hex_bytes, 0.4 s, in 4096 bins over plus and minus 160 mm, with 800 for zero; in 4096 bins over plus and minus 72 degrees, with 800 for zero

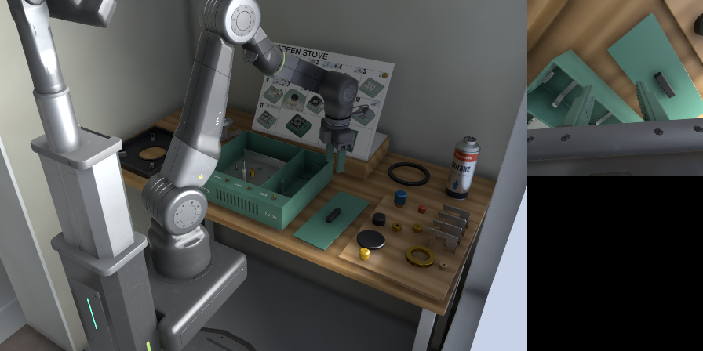R 194 706 1143, 2 100 1, 33 0 -94, 52. Base. Camera 829, -1 55 84, 100 1 0

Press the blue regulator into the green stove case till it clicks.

C7BB128928047DE7B085F800800800
